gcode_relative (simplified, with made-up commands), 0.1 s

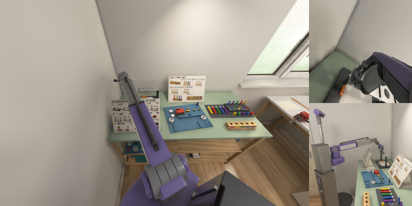R 783 -370 1045, 0 0 -100, 63 -78 0, 19, tips 16 28 122, 25 63 123, 6 61 123, -8 29 64, -17 31 57. Base. Head -49 44. Camera 11 108 1667, 48 -54 -69, -75 -66 0

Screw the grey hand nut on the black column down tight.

G91 G1 X0.0 Y0.0 Z0.0 A0.0 B0.0 C0.0 S5.9
M100 (thumb) -5.0 -14.9 5.0
M100 (index) 2.2 7.3 2.1
M100 (middle) 0.7 6.0 3.0
M100 (little) -1.5 0.0 -0.8
